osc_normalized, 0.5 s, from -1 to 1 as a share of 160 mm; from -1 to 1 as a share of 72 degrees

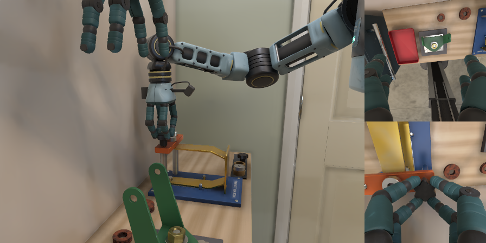R 523 -154 177, -4 0 -100, -6 100 0, 13, tips 19 -14 130, 19 15 130, -19 11 130, -19 -12 131. L 428 143 379, 0 0 -100, 0 -100 0, 112, tips 19 66 131, 19 -66 131, -19 -66 131, -19 66 131. Base. Camera 227 471 349, 35 -91 -20, -93 -36 1

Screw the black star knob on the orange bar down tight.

[-0.002, -0.005, 0.001, 0.009, -0.001, -0.254, 0.43, -0.004, -0.089, 0.015, 0.000, 0.106, 0.021, 0.000, 0.131, 0.022, 0.000, -0.127, 0.021, 0.000, -0.002, 0.000, 0.000, 0.000, 0.000, -1.00, 0.000, 0.000, 0.000, 0.000, 0.000, 0.000, 0.000, 0.000, 0.000, 0.000, 0.000, 0.000, 0.000, 0.000, 0.000]
